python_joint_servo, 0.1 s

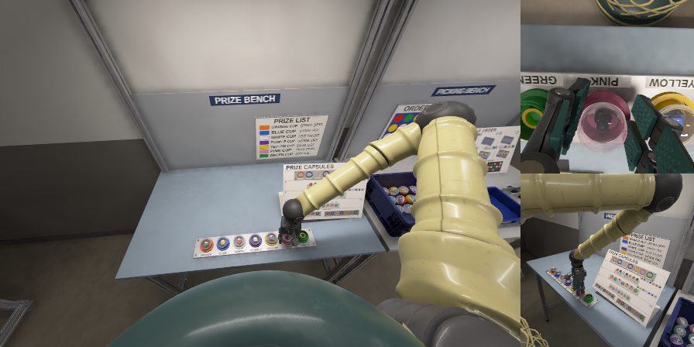R joints 104 43 35 134 62 52 -65, 451 -196 44, -1 0 -100, 33 94 0, 47. Torso joints 837. Base. Camera 130 -14 827, 69 -12 -71, -17 -99 0
arm.servo_j([1.810, 0.750, 0.611, 2.344, 1.089, 0.899, -1.126])
arm.gripper.move(0.047)
torso.move(0.837)
base.move(0.000, 0.000, 0.000)

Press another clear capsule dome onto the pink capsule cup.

arm.servo_j([1.806, 0.748, 0.611, 2.342, 1.084, 0.898, -1.123])
arm.gripper.move(0.058)
